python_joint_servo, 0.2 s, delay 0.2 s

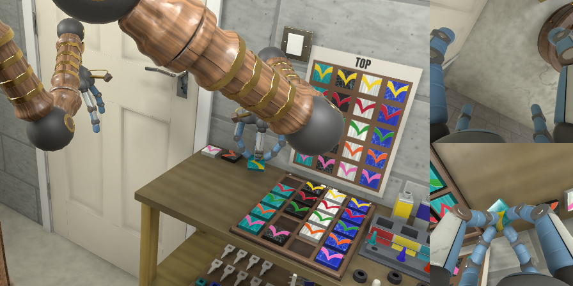R joints 36 57 -83 86 55 -92 14, 733 -150 875, 3 0 -100, 84 54 3, 18, tips 0 -20 174, 27 -1 179, 0 18 174, -27 -1 179. L joints -40 24 79 113 -26 -116 41, 519 435 854, 0 0 -100, 0 -100 0, 195, tips 0 110 179, 110 0 179, 0 -110 179, -110 0 179. Torso joints 422. Base. Camera -280 -710 1461, 73 52 -44, 61 -78 10
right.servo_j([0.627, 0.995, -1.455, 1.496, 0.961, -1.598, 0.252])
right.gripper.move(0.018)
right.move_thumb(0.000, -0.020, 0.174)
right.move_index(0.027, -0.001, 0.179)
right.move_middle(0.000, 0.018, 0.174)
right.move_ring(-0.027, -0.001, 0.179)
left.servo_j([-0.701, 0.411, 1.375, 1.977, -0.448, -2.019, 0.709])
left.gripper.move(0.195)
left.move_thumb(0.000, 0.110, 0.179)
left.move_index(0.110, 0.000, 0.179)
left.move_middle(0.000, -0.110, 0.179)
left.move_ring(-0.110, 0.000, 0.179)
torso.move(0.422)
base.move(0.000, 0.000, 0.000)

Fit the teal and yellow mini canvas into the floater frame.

right.servo_j([0.717, 1.061, -1.535, 1.507, 1.013, -1.513, -0.284])
right.gripper.move(0.008)
right.move_thumb(0.000, -0.016, 0.173)
right.move_index(0.007, 0.000, 0.168)
right.move_middle(0.000, 0.010, 0.169)
right.move_ring(-0.007, 0.000, 0.168)
